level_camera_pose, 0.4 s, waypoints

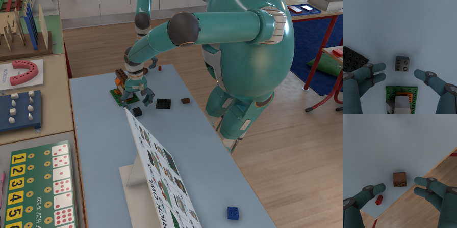R -116 766 1255, -1 100 0, -91 -1 42, 56, tips 0 -37 135, 12 36 136, -12 36 136. L -121 766 938, 0 100 0, -89 0 -46, 55, tips 0 37 135, 12 -35 136, -12 -36 136. Base. Camera 804, 2 65 76, 100 -3 0
R471692564499600500409499542056t500500500i500500500m500500500 L470692485500600500411500454055t500500500i500500500m500500500 B500500500

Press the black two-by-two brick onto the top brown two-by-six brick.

R471692564499600500409499542055t500500499i500501500 L470695483500600500411500454044t500495494i500507495m500507495 B500500501
